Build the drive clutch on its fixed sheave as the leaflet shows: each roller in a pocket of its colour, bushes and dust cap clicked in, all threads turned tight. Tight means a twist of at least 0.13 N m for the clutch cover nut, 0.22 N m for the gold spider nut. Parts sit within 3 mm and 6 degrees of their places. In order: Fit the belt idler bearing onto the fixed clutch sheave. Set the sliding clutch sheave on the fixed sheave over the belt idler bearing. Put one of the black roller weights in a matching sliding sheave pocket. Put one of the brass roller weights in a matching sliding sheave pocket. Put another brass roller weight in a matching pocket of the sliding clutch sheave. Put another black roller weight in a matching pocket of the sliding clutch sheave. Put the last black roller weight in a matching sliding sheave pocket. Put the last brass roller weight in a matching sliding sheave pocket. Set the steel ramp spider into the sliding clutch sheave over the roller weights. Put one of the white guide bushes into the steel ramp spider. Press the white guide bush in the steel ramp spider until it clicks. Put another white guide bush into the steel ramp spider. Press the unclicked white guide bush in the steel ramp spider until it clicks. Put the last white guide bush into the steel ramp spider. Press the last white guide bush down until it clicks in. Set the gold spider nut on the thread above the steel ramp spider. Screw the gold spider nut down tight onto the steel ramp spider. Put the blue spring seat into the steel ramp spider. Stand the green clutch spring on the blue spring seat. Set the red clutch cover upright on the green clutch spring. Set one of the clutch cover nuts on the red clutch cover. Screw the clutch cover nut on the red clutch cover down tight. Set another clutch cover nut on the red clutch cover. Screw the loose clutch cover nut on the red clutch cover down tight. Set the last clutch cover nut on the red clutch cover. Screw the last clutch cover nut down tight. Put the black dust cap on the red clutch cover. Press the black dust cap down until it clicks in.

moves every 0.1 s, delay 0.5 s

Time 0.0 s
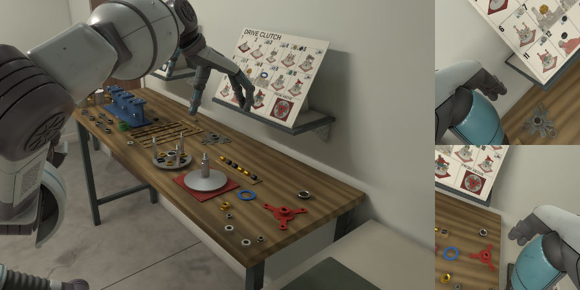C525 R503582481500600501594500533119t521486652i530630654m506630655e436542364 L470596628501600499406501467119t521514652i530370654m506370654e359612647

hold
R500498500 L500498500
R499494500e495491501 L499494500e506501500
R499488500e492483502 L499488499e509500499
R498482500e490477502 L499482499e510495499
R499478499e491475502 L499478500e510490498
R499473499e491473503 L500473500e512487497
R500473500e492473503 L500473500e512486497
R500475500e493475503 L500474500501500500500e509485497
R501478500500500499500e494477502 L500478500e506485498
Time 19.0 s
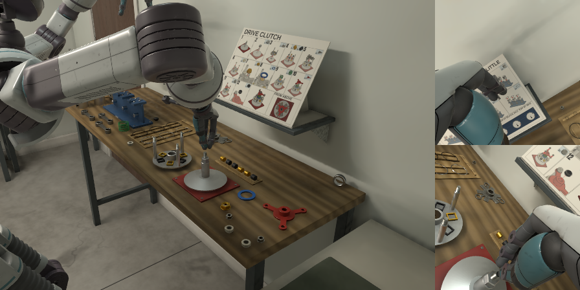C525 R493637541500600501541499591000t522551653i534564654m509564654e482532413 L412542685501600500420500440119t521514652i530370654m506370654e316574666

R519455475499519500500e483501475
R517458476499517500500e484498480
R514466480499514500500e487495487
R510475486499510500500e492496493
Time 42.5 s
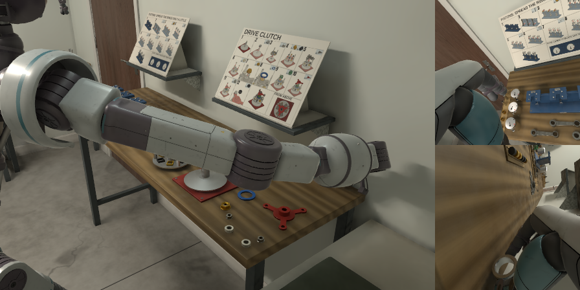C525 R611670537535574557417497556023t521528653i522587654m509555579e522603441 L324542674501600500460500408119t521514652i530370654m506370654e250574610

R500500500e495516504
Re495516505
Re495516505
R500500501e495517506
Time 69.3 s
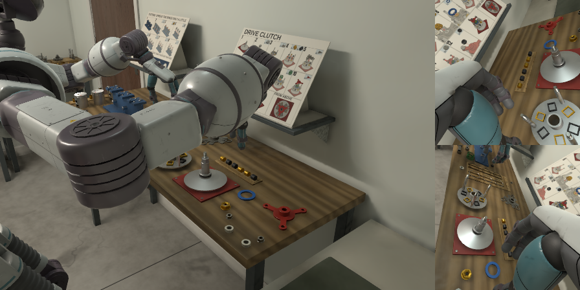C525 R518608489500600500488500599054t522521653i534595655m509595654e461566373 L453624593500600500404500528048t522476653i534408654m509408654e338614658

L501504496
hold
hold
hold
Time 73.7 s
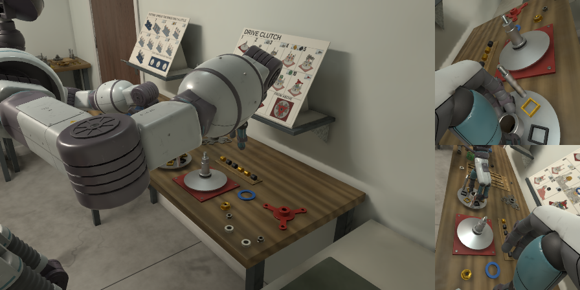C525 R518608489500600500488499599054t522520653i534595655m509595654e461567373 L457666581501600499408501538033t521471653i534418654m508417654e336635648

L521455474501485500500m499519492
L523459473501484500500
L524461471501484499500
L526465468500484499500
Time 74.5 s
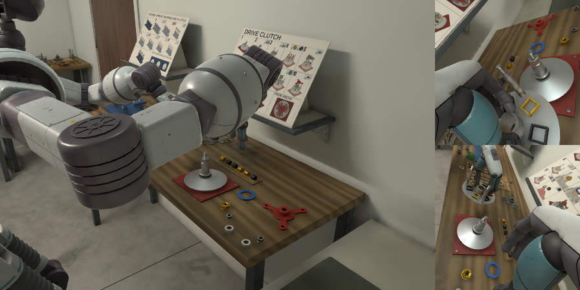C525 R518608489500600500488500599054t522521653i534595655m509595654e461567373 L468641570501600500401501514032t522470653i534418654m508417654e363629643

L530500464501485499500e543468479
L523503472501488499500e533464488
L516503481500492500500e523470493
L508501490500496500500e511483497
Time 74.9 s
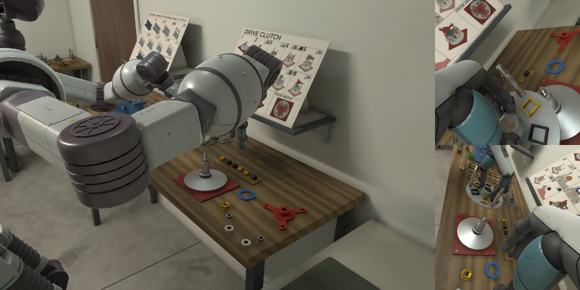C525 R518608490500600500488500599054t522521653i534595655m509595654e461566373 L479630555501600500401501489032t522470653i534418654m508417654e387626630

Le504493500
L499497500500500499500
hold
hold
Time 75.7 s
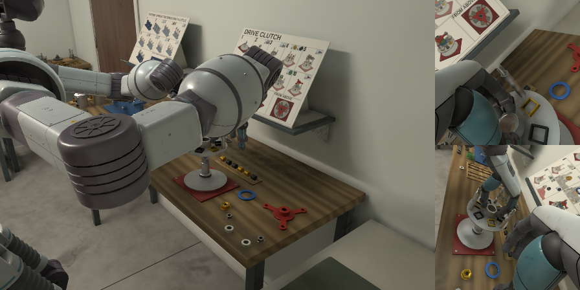C525 R518608489500600500488500599054t522521653i534595655m509595654e461567373 L492632540501600501405501469032t522470653i534418654m508417654e402612623

L499517499
L499518500
L499516500e495508501
L500511500e497504501
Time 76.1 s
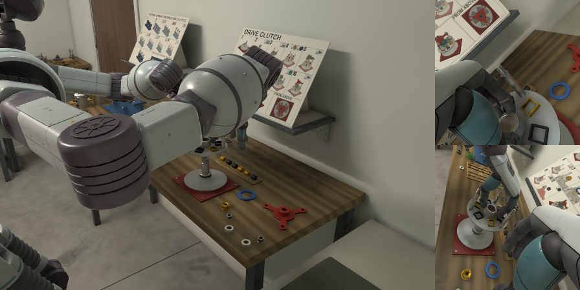C525 R518608489500600501488499599054t522520653i534595655m509595654e461567373 L492633540500600501405500470032t522470653i534418654m508417654e402613622

L500507500e498503501
L499503499e499502500
Le499501500
hold
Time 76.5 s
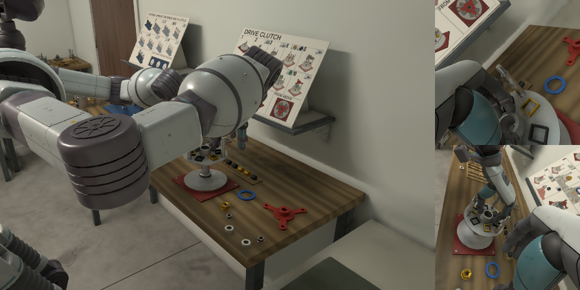C525 R518608489500600500488500599054t522521653i534595655m509595654e461567373 L492642539500600501404500471032t522470653i534418654m508417654e400617622

Lt503463487
hold
hold
L500497499
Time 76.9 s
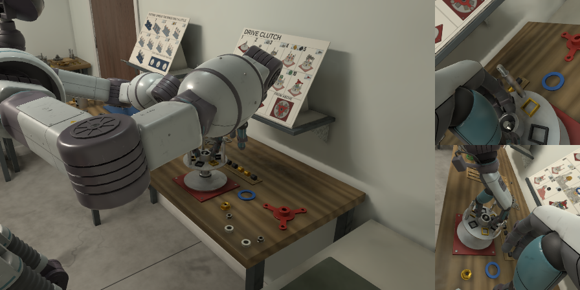C525 R518608489500600500488499599054t522521653i534595655m509595654e461567373 L492645539500600502404500471032t522470653i534418654m508417654e399618622

hold
hold
hold
L499504499
L499511499
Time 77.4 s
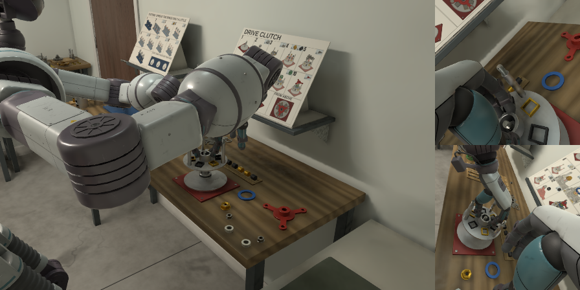C525 R518608489500600500488500599054t522521653i534595655m509595654e461567373 L492645539500600501404500471032t521470653i534418654m508417654e399618622

L499517499499500500500
L499516499e495508501
L499515499e496506500
L499512499e498505500
Le499503500
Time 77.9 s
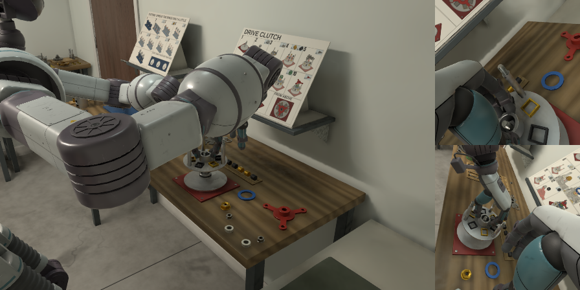C525 R518608489500600500488500599054t522520653i534595655m509595654e461566373 L492648539500600502404500471032t521470653i534418654m508416654e399620622

hold
hold
hold
L500497499
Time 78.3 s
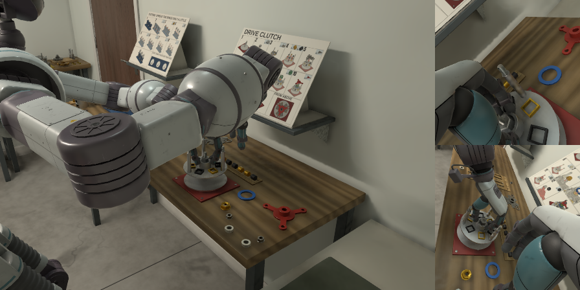C525 R518608490500600500488500599054t522521653i534595655m509595654e461567373 L492654540500600501404500471032t520470653i534418654m508416654e397622622

hold
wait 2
L499500499t504468489i498515495m500517493
Lt501486497i499506499m500507498
Lt500501500i500499500m500500501
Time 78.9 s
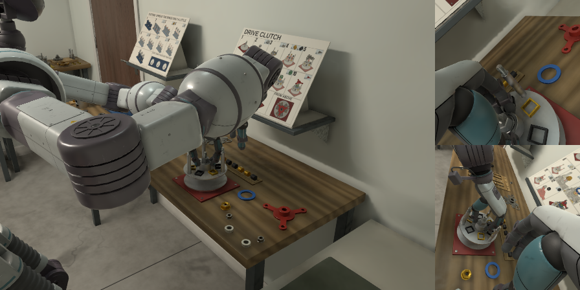C525 R518608490500600500488500599054t522521653i534595655m509595654e461567373 L492654540500600501404500471032t520470653i534419654m508416654e397623622

Lm500499500
Li500499500
Lt501500500m500500499
Lt501502500i500498500m500499500
Lt501506500i500493500m500495500
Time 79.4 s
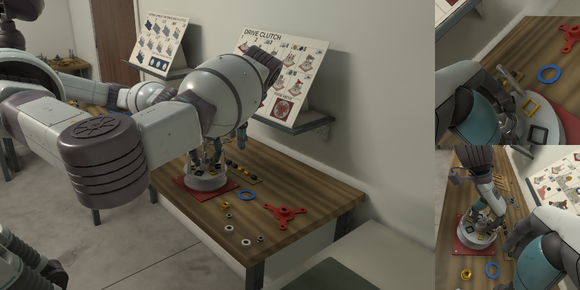C525 R518608489500600500488500599054t522521653i534595655m509595654e461567373 L492654539500600501404500471033t520470653i534418654m508415655e397623622

Lt501506500i500492500m500493499
L500500500m501494499
L500499500t502503500m501499500
L500493500
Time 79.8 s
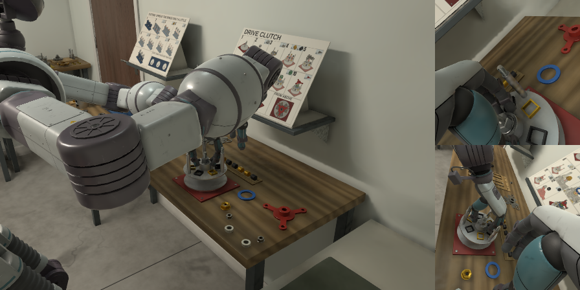C525 R518608489500600500488500599054t522521653i534595655m509595654e461567373 L492654539500600501404500471037t520472653i534416654m508413655e397623622

L499484499
L500473499t500499500
L500467499t499498500
L500463500e511479500
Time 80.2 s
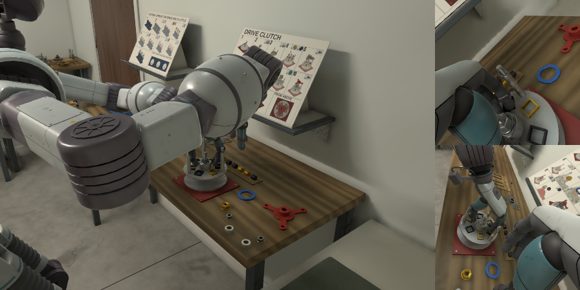C525 R518608489500600500488500599054t522521653i534595655m509595654e461567373 L492654539499600500404500471049t521478653i534408654m509407654e397623622

L500463500e511478500
L500469500t500499500e509481500
L500477500e507480502
L500487500e505483503
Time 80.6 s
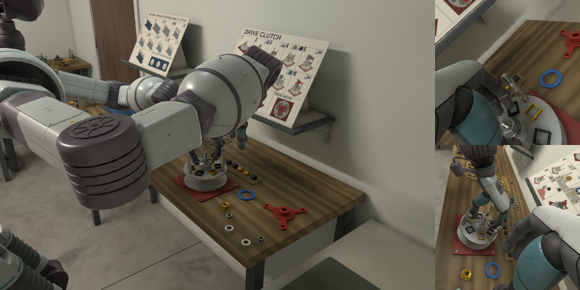C525 R518608489500600500488499599054t522520653i534595655m509595654e461567373 L492642539500600501404500471048t522477653i534408654m509408655e399619622

L501493501500499500500e503489502
L500500500
hold
hold
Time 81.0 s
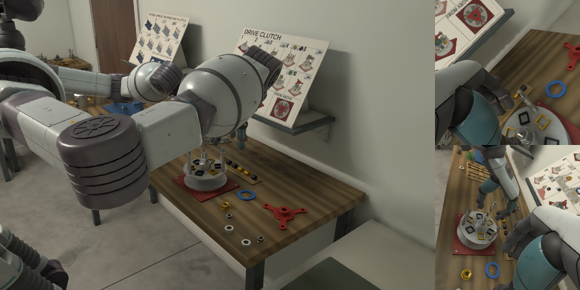C525 R518608489500600500488500599054t522521653i534595655m509595654e461567373 L492631539500600501404500471047t521476653i534408654m509408655e403611622

hold
hold
L501501501
hold
hold
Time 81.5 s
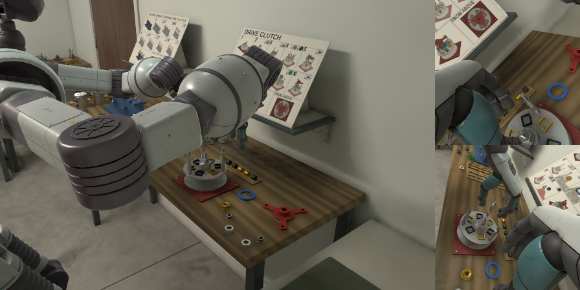C525 R518608489500600500488499599054t522521653i534595655m509595654e461567373 L492630539500600501405500470047t521476653i534408654m509408655e403608623

hold
Li500499500
Lt500506501i498491502m499509495
Lt500519502i495478502m498526478
Lt500529501i491470500m499536454
Lt500529498i491474497m500525453
Lt500520497i492484496m501510464
Lm501502485
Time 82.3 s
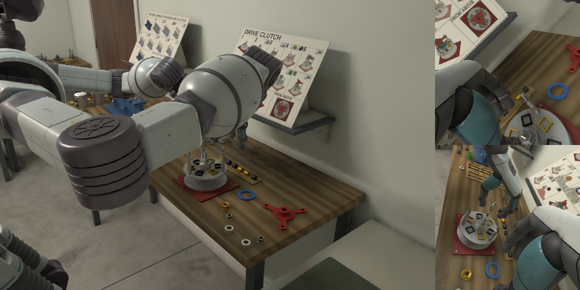C525 R518608489500600500488499599054t522521653i534595655m509595654e461567373 L492631539500600501405500470048t521477653i534406655m509410654e403608623

Lt500505499m501501492
Lm500501496
L502500504500499500500t500498501i500503501m500500497
L508500513500497500500t500494502i500507502
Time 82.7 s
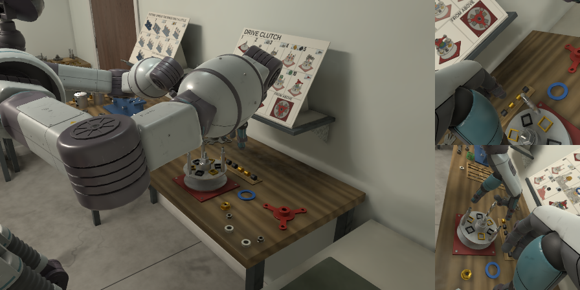C525 R518608489500600500488499599054t522521653i534595655m509595654e461567373 L492631539500600501405500470079t521509653i523374654m508445602e403608623

L515500524500494499500t500491501i500510501
L521501534501491499500t500489501i500511501
L523505540501488499500t500489500i500510500e494497507
L523513542500487498500t500490500i500510500e493501507
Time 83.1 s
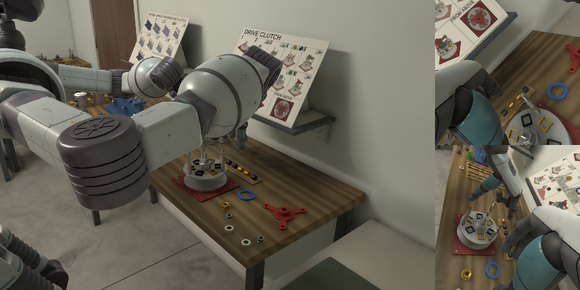C525 R518608489500600500488499599054t522521653i534595655m509595654e461567373 L492631540500600501405500470084t521513652i521371653m508446594e403608623

L519523540500488498500t500490500i500510500e490508507
L512536534501489498500t500490500i500510500e488516505
L508540529501490498500t500490500i500511500e488518503
L506542525501491498500t500491500i500511500e489520502
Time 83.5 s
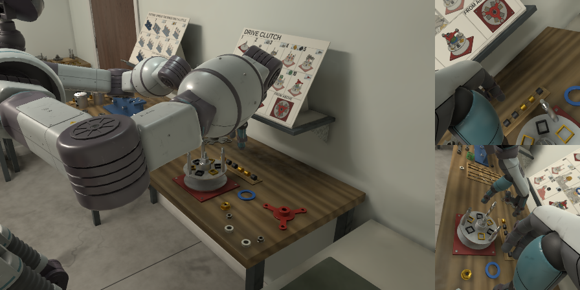C525 R518608489500600501488499599054t522521653i534595655m509595654e461567373 L500631552500600501409501459065t521501654i521385655m508446593e401608625

L507537523501492499500t500491500i500511500e492517500
L508527518501493499500t500491500i501511500e496511498
L508515513501495499500t500491500i501511500
L504507506t500490500i501511500
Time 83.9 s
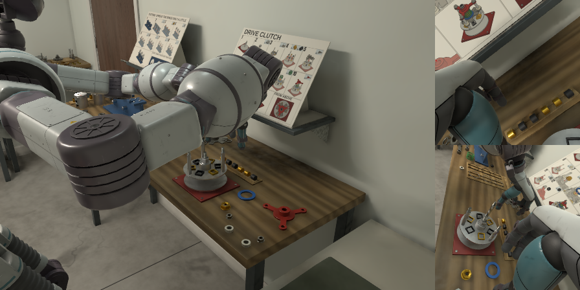C525 R518608489500600501488499599054t522521653i534595655m509595654e461567373 L506644567502600502417503445047t521489654i521398655m508446593e397613627

Lt500490500i501506500
Lt500489500i501506500
Lt500498499
Lt501488496i502516496m500500497
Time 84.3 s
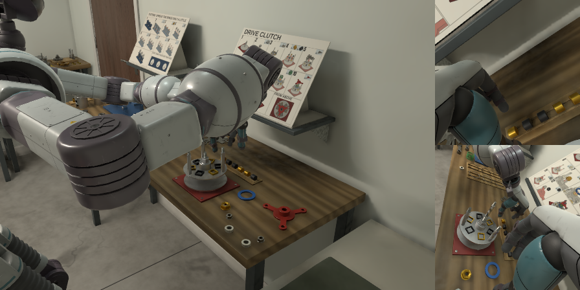C525 R518608489500600500488500599054t522521653i534595655m509595654e461567373 L509655575503600503423504436027t521477654i522413655m509446593e395618627

Lt500498500i500502500m500500499
Lt500498501m500500501
Lt499501502i499493502m500500502
L503505499t501493498i501507498m500500499
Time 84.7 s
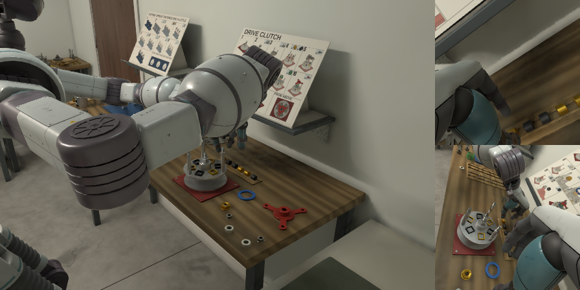C525 R518608489500600501488499599054t522521653i534595655m509595654e461567373 L509656575503600503423504436014t521467654i523420655m509446593e395618627

L510515498500499499500t500499500i500499500m500500499
L513526498m499500500
L512531499m500500501
L507529499e500510494
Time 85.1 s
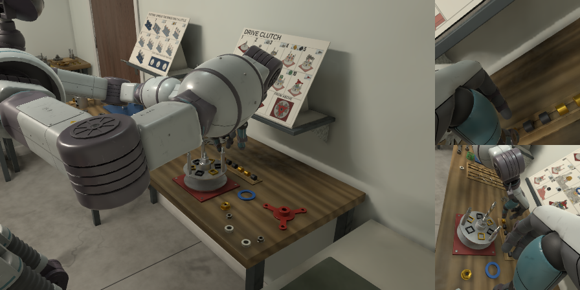C525 R518608489500600500488499599054t522521653i534595655m509595654e461567373 L509656575503600503423504436009t521464653i524422655m509446593e395618627

L503524499
L500515501
L499507500
hold
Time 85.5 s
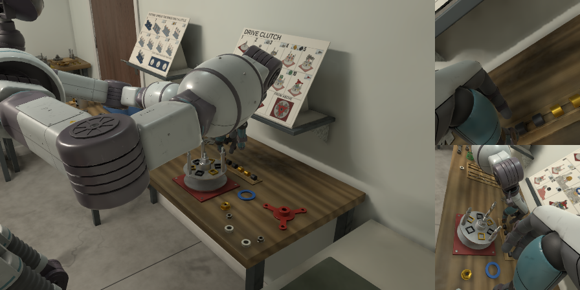C525 R518608489500600500488500599054t522520653i534595655m509595654e461567373 L513664575503600503424505436008t522463653i524422655m508446593e396622623

hold
hold
L500501501t500499500i500502500
L500500501500500500500i500504500
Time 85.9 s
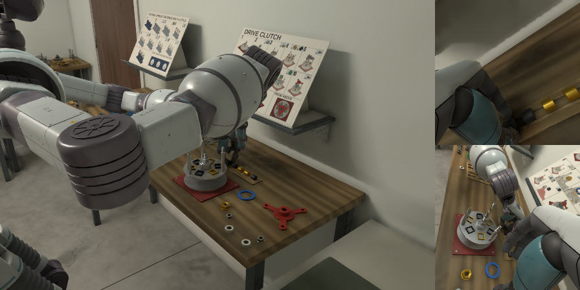C525 R517608489500600501488499599054t522521653i534595655m509595654e461567373 L514671574504600503424505436008t522462653i524422655m509446593e396624622

Li500504500
Li501505500
L500500500t500498500i500501500
Lt500494499i500504499m500500499
Lt501490498i501507498m500501496
Lt501490497i502508497
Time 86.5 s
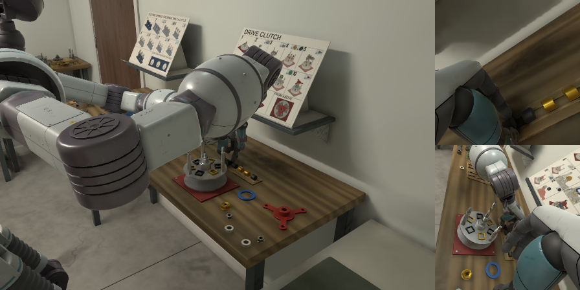C525 R518608489500600500488499599054t522521653i534595655m509595654e461567373 L514671574504600503424505436007t522462653i524424655m509446593e396624622

L500498500t501489497i502510497m500500496
L500488500m500500496
L500477497500501501500m500500496
L497467486498506503500m500500496e508483502
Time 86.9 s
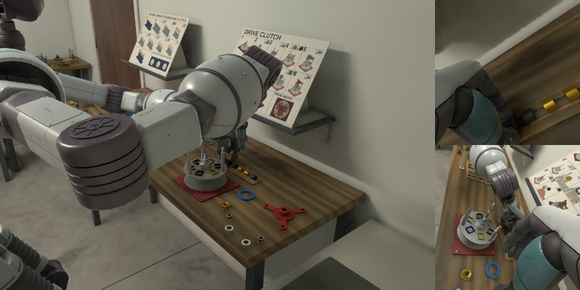C525 R518608489500600501488499599054t522521653i534595655m509595654e461567373 L514671574504600503424505436005t522461653i524425655m509446592e396624622

L494464473496511506500e511480500
L493466465495514508500m500500496e513481497
L493471462495516509500
L493480462496517510500m500500496
